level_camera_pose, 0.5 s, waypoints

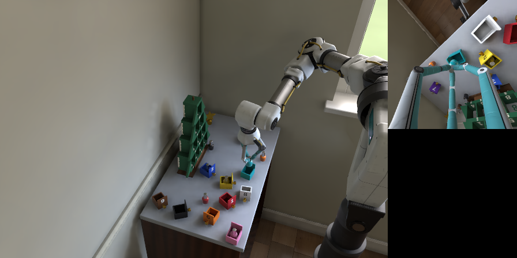R 220 1024 1032, 13 97 22, -99 13 3, 9, tips 0 -11 199, 7 5 199, -11 6 199. Base. Camera 1912, -1 64 77, 100 1 0
R555756508513597522401513503009t500500500i500500500m500500500 B500500500

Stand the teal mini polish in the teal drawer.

R555768507512598518401511503000t500508497i490494496m511494496 B500501500
